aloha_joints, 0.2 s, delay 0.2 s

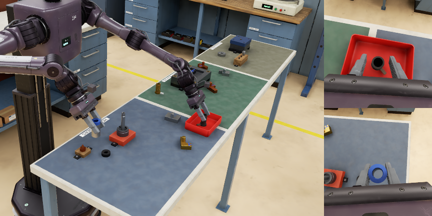R joints 111 95 -115 128 -53 -22 -66, 481 -351 204, 61 3 -79, 4 -100 0, 34. L joints 64 16 -63 37 -37 -28 -103, 783 177 58, 60 -4 -80, -7 -100 -1, 52. Torso joints 803. Base. Camera 1049 -1357 964, -27 83 -50, 93 35 8
[1.113, 0.281, -1.104, 0.645, -0.639, -0.484, -1.806, 0.47, 1.935, 1.650, -2.001, 2.242, -0.933, -0.386, -1.149, 0.30, 0.803, 0.000, 0.000, 0.000]

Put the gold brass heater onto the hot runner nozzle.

[1.011, 0.552, -1.003, 1.194, -0.840, -0.766, -1.463, 0.47, 1.935, 1.650, -2.000, 2.242, -0.934, -0.386, -1.149, 0.22, 0.803, 0.000, 0.000, 0.000]
